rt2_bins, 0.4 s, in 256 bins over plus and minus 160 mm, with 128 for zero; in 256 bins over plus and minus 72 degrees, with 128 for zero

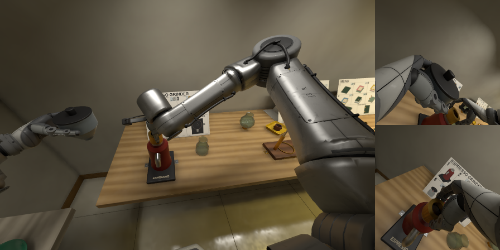R 563 32 223, -1 1 -100, 100 8 0, 52, tips 13 16 134, 26 84 136, 7 84 135, -11 47 60. L 563 280 338, 15 -98 -15, -99 -15 0, 98, tips 9 6 133, 26 -109 135, 7 -107 135, -11 -107 132. Base. Head -13 39. Camera 139 -17 608, 76 -17 -63, -22 -98 0

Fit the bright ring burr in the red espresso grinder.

0 128 127 128 128 128 48 163 128 128 128 128 128 128 128 128 128 128 128 128 128 128 128 128 128 128 51 129 128 128 128 128 128 128 128 128 128 128 128 128 128 128 128 128
